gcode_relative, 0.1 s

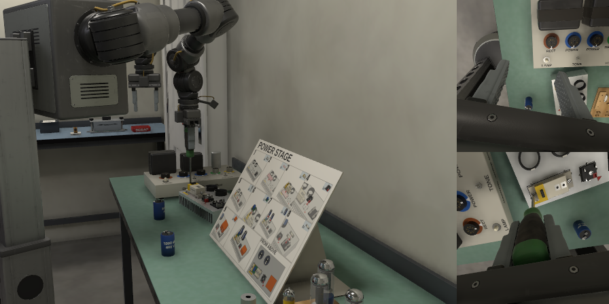R 471 54 203, 0 0 -100, -32 -95 0, 29. L 438 272 312, 0 0 -100, 82 -57 0, 60. Base. Camera -441 -1248 490, 63 76 -19, 77 -64 -1

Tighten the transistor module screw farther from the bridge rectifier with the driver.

T1 G91 G1 X-0.5 Y0.0 Z0.0 A0.1 B-0.4 C11.7 S0.3
